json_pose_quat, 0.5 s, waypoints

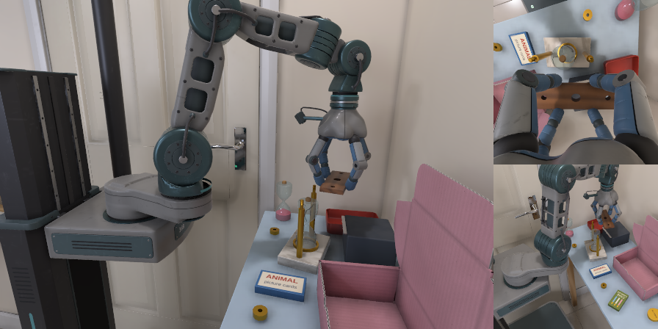R 545 22 205, -1 0 -100, 92 40 0, 71, tips 0 -45 157, 44 0 157, 0 45 157, -45 0 157. Base. Camera 388 -638 406, -8 96 -26, 100 8 0
{"arm": {"position": [0.545, 0.022, 0.205], "rotation": [0.003, -0.549, -0.836, 0.001], "gripper": 0.071, "thumb": [0.000, -0.045, 0.157], "index": [0.044, 0.000, 0.157], "middle": [0.000, 0.045, 0.157], "ring": [-0.045, 0.000, 0.157]}, "base": [0.000, 0.000, 0.000]}

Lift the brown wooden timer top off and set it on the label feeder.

{"arm": {"position": [0.627, 0.030, 0.136], "rotation": [0.001, -0.480, -0.877, -0.001], "gripper": 0.056, "thumb": [0.000, -0.038, 0.156], "index": [0.033, 0.000, 0.155], "middle": [0.000, 0.034, 0.155], "ring": [-0.034, 0.000, 0.155]}}
